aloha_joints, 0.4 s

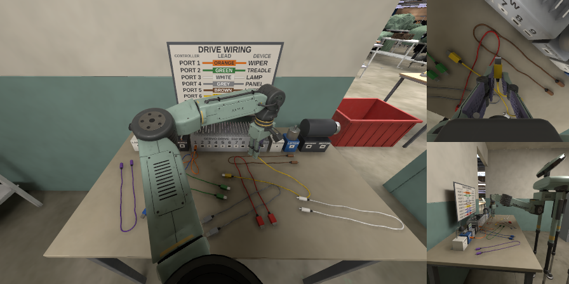R joints -30 105 86 98 -105 -93 -105, 706 -179 99, 0 1 -100, 58 -81 -1, 15. Torso joints 605. Base. Head 0 40. Camera 241 0 544, 77 0 -64, 0 -100 0
[-0.519, 1.839, 1.493, 1.708, -1.839, -1.618, -1.827, 0.12, 0.605, 0.000, 0.000, 0.000, 0.000, 0.697]

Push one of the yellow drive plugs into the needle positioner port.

[-0.344, 1.786, 1.510, 1.558, -1.762, -1.630, -1.272, 0.00, 0.606, 0.000, 0.000, 0.000, 0.000, 0.696]
